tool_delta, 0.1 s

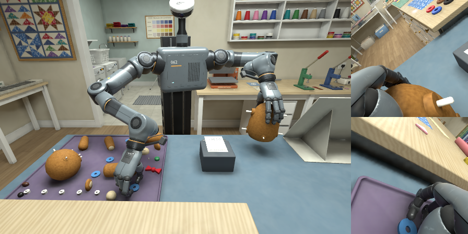R -153 465 429, 0 100 -1, -43 -1 -90, 16, tips 17 23 107, 26 66 109, 6 44 75, -13 40 67. L 367 296 654, 0 100 -1, -2 1 100, 96, tips 17 8 123, 29 -103 124, 6 -106 125, -17 -99 122. Base. Camera 469, -1 42 91, 100 2 0

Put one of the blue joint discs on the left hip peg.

R500500501500500500495t500503500i500498500m500500499r500500499 L501500498500500500485t504448499i499532502m499523501r498505501 B500500500
